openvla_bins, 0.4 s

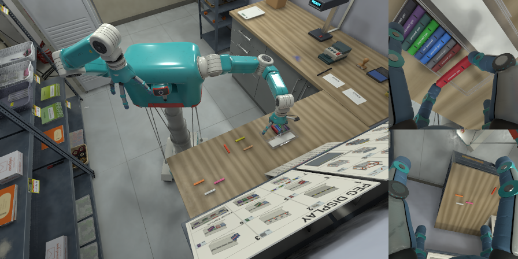R -241 -144 756, 8 55 83, 99 1 -11, 126, tips 0 -73 123, 72 0 123, 0 72 123, -72 0 123. L 469 -8 1143, 11 61 79, 40 70 -59, 56, tips 0 34 123, 79 0 120, 0 -35 123, -79 0 120. Base. Camera 1027, -8 -56 -83

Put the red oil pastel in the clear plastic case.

128 128 128 128 128 128 255 128 128 128 128 128 128 128 128 128 128 128 128 127 129 127 128 128 128 83 128 128 128 128 128 128 128 128 128 128 128 128 128 128 128
